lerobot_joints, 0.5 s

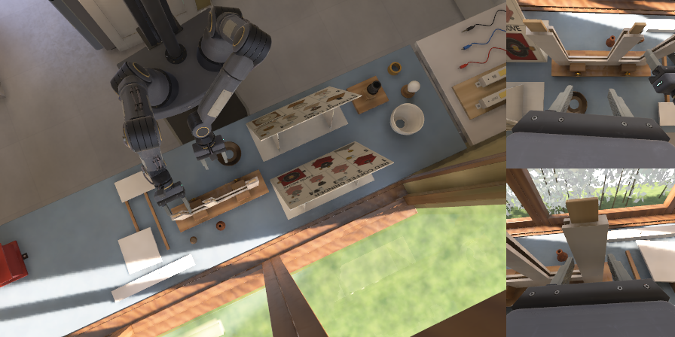R joints -8 53 -40 123 -15 -57 15, 531 -339 129, 85 -14 -50, -16 -99 0, 64. L joints -27 50 25 101 105 -47 -96, 452 -111 211, 45 -11 -89, -24 -97 0, 67. Torso joints 589. Base. Camera 704 -101 1520, -12 7 -99, 56 83 0
{"right_j1.pos": -7.9, "right_j2.pos": 52.6, "right_j3.pos": -40.4, "right_j4.pos": 122.5, "right_j5.pos": -15.0, "right_j6.pos": -56.7, "right_j7.pos": 15.1, "right_grip.pos": 58, "left_j1.pos": -27.1, "left_j2.pos": 49.6, "left_j3.pos": 24.8, "left_j4.pos": 101.3, "left_j5.pos": 105.4, "left_j6.pos": -47.3, "left_j7.pos": -95.7, "left_grip.pos": 61, "t1.pos": 588.6, "forward.pos": 0.0, "left.pos": 0.0, "turn_left.pos": 0.0}

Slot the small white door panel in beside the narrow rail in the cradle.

{"right_j1.pos": -7.9, "right_j2.pos": 52.6, "right_j3.pos": -40.4, "right_j4.pos": 122.4, "right_j5.pos": -15.1, "right_j6.pos": -56.5, "right_j7.pos": 15.1, "right_grip.pos": 65, "left_j1.pos": -27.1, "left_j2.pos": 49.7, "left_j3.pos": 24.9, "left_j4.pos": 101.2, "left_j5.pos": 105.5, "left_j6.pos": -47.4, "left_j7.pos": -95.9, "left_grip.pos": 100, "t1.pos": 588.6, "forward.pos": 0.0, "left.pos": 0.0, "turn_left.pos": 0.0}
